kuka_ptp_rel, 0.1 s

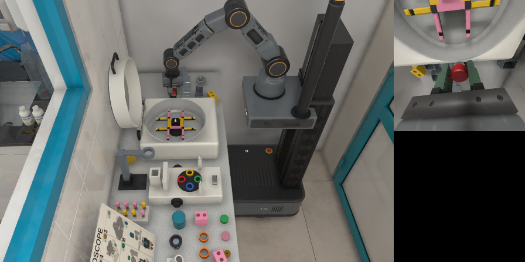R joints -4 32 101 -1 47 -93, 529 31 176, 0 -1 -100, 99 12 0, 32. Torso joints 557. Base. Camera 417 1229 1228, 0 -67 -75, -100 0 0

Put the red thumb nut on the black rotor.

PTP_REL {A1 -3.05, A2 0.14, A3 -0.44, A4 0.14, A5 0.16, A6 -6.17}
GRIP(0.0)
